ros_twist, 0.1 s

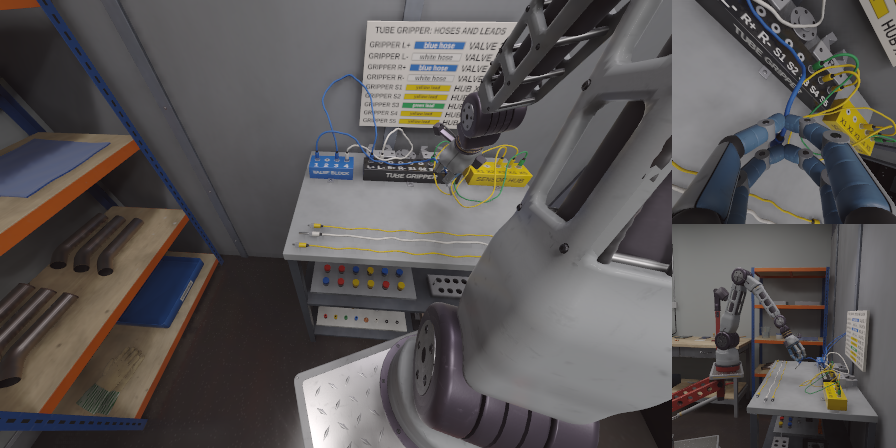R 703 -299 133, 43 -33 -84, 24 -85 46, 0, tips 20 -5 147, 18 7 147, -18 5 144, -18 -5 143. Camera 287 166 500, 64 -20 -74, -30 -95 0

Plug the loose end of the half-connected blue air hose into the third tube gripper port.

twist: {linear: {x: -0.056, y: -0.056, z: -0.063}, angular: {x: -0.08, y: 1.03, z: 0.34}}
gripper: {position: 0.000}
thumb: {thumb_x: 0.000, thumb_y: 0.010, thumb_z: -0.010}
index: {index_x: 0.000, index_y: -0.006, index_z: -0.010}
middle: {middle_x: 0.000, middle_y: -0.010, middle_z: -0.015}
ring: {ring_x: 0.000, ring_y: 0.011, ring_z: -0.010}
